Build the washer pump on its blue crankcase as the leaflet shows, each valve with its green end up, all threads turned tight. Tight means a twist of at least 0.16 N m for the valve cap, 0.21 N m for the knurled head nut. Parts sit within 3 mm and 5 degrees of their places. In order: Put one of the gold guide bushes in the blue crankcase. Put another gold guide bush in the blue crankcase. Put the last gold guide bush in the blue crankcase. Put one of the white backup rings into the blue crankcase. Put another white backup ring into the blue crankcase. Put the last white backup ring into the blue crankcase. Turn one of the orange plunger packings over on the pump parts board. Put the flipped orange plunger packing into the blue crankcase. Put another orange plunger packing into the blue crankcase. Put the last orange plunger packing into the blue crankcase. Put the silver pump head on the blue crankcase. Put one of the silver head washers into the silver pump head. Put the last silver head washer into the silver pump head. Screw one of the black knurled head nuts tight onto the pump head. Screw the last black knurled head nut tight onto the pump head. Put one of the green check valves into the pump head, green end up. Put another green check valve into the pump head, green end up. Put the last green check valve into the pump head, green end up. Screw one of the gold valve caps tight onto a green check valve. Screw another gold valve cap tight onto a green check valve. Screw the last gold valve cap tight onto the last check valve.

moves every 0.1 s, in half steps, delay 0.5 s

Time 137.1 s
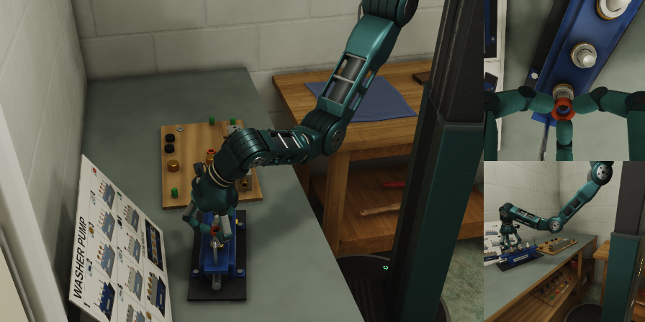C535 R483705471500600501600500490022t500479635i516509635m484509636e544667515

Ri497496498m503496498
Rt500504499i494494497m505495497
R501510502t500510495i488491491m512491492
R500518500t500515490i481487483m519487484
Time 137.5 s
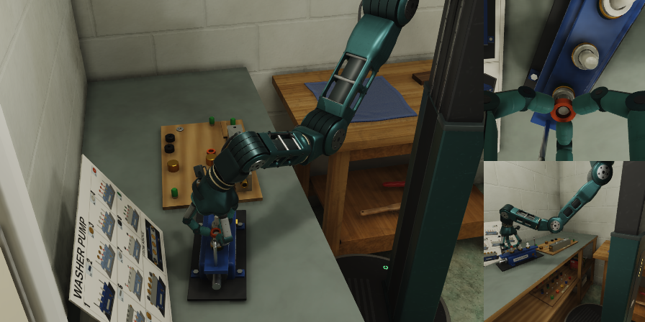C535 R483706471499600501600501490022t500479635i516509635m484509635e544667515

R498528501i481487484m519487484
R500534503t500514492i483488487m518488486
R500536503i483488488m518488486
R498530501t500514492i482487488m519487486
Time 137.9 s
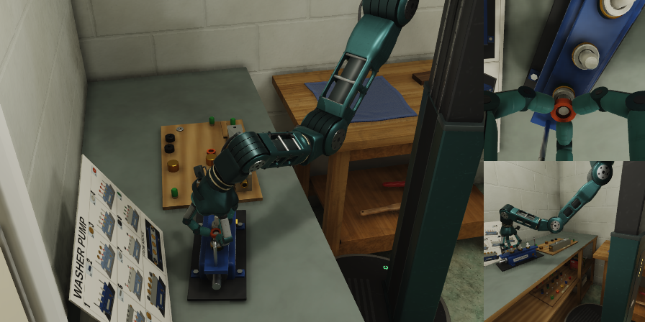C535 R483707471499600501600501490021t500480635i516509634m485509634e544668515

R501522502i482488487m518488486
R500520503i482487488m517488488
Rt500514491i482488488m517488488
Ri482488488m517488488
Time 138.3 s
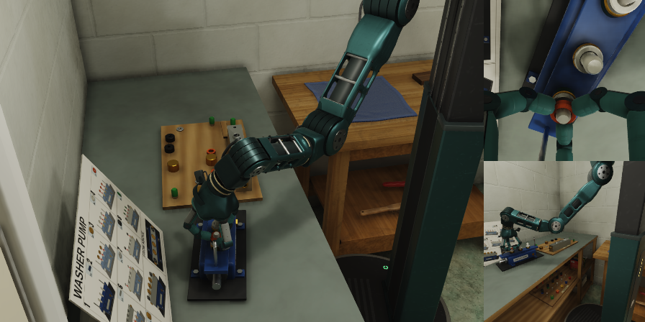C535 R483711471499600501600501491019t500481634i515509632m485508632e545668516

R500518503t500511494i485491491m515492491
R500508503t500504498i494497497m506497497
R500496503t500499500i499500500m501500500
R500490503t500499500i501500500m500500499
R498484501t500499499m500500499
R498480501t500498499i501501499m499500499
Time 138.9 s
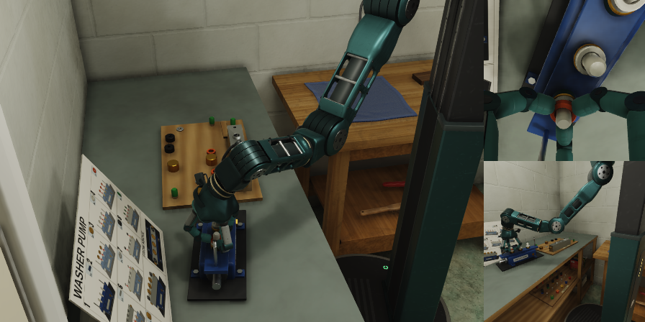C535 R483711471499600500600501491019t500481634i515509632m485508632e545668516

R501478502t500494500i505503500m495503500
R501470502t500490502i510506502m490506502
R500458500i509505503m490506503
R499442508502504499500t500495502i507504503m493504503
